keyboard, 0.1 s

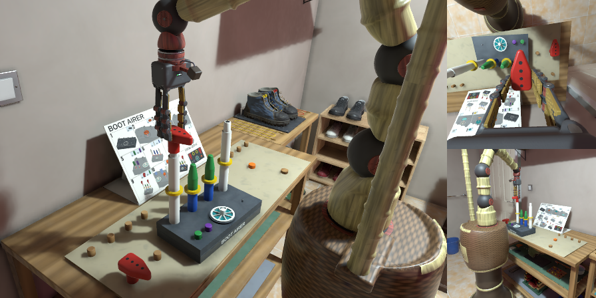R -112 367 824, 1 100 1, -62 1 -78, 49. Camera 741, 3 45 89, 100 -6 0

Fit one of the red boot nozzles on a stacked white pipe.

> f3 x13
